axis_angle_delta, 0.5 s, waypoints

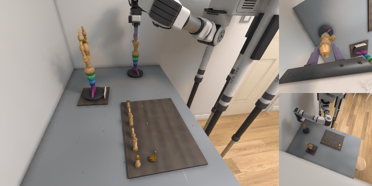R 613 -189 272, 0 -1 -100, 9 100 -1, 43. Base. Camera 679 697 495, -9 -79 -60, -100 9 3

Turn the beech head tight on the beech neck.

position: 0.0 0.0 0.1; rotation: 0.00 0.00 1.00 64.8
base: 0.0 0.0 0.0
